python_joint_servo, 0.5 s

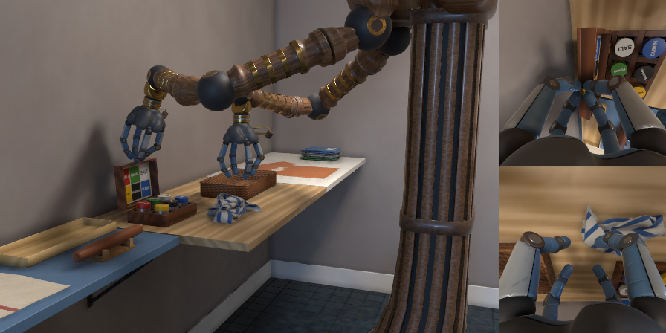R joints 39 55 -91 110 56 -101 24, 580 -68 136, 0 0 -100, 71 70 0, 70, tips 0 -45 179, 44 0 179, 0 45 179, -44 0 179. L joints 33 66 -78 81 51 -82 88, 869 170 207, 33 0 -94, -68 -69 -24, 13, tips 0 16 176, 17 0 176, 0 -16 176, -16 0 176. Torso joints 464. Base. Camera -209 1913 494, 35 -92 -16, -93 -36 1
right.servo_j([0.673, 0.958, -1.580, 1.925, 0.981, -1.761, 0.418])
right.gripper.move(0.070)
right.move_thumb(0.000, -0.045, 0.179)
right.move_index(0.044, 0.000, 0.179)
right.move_middle(0.000, 0.045, 0.179)
right.move_ring(-0.044, 0.000, 0.179)
left.servo_j([0.579, 1.149, -1.370, 1.421, 0.883, -1.438, 1.539])
left.gripper.move(0.013)
left.move_thumb(0.000, 0.016, 0.176)
left.move_index(0.017, 0.000, 0.176)
left.move_middle(0.000, -0.016, 0.176)
left.move_ring(-0.016, 0.000, 0.176)
torso.move(0.464)
base.move(0.000, 0.000, 0.000)

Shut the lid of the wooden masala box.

right.servo_j([0.671, 0.958, -1.580, 1.920, 0.981, -1.759, 0.416])
right.move_thumb(0.000, -0.044, 0.179)
right.move_index(0.044, 0.000, 0.178)
right.move_middle(0.000, 0.044, 0.178)
left.servo_j([0.884, 0.974, -1.589, 1.919, 0.480, -1.385, 1.757])
left.gripper.move(0.000)
left.move_thumb(0.000, 0.014, 0.175)
left.move_index(0.011, 0.000, 0.173)
left.move_middle(0.000, -0.010, 0.172)
left.move_ring(-0.010, 0.000, 0.174)
